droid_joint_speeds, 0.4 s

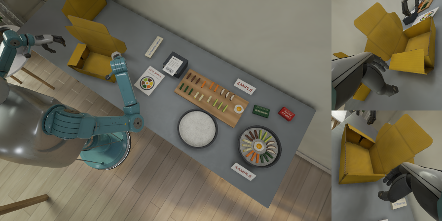R joints 25 33 -14 120 47 -80 -11, 478 -202 141, 15 0 -99, 72 68 11, 29, tips 15 25 124, 21 69 126, 4 69 125. L joints 19 38 -10 120 53 -72 -11, 472 217 135, 16 -10 -98, -75 64 -19, 60, tips 15 -9 124, 21 -84 126, 4 -84 126. Torso joints 322. Base. Camera 63 -655 1066, 24 12 -96, 31 -95 -5

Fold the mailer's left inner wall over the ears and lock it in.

[0.15, 0.01, -0.18, -0.20, 0.32, 0.17, -0.67, 0.68, 0.000, 0.000, 0.000, 0.000, 0.000, 0.000, 0.000, 0.000, 0.000, 0.01, 0.00, -0.02, -0.30, 0.57, 0.25, -0.89, 0.37, 0.000, 0.000, 0.000, 0.000, 0.000, 0.000, 0.000, 0.000, 0.000, -0.001, 0.000, 0.000, 0.000]
